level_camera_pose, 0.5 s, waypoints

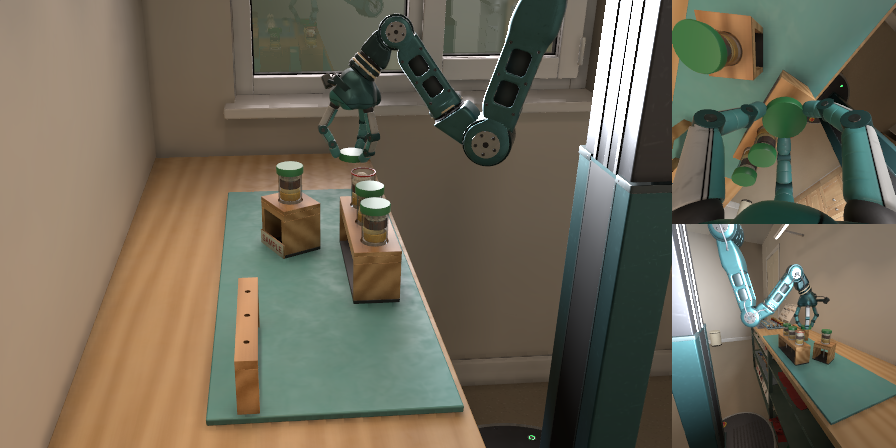R 35 483 1459, -3 100 0, 99 3 14, 48, tips 0 -32 152, 29 17 152, -28 16 152. Base. Camera 703, 0 40 92, 100 0 0
R509621615497600500599503514048t500500500i500500500m500500500 B500500500

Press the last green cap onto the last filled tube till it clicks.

R514621608500600500597500524033t500517494i476486489m523486489
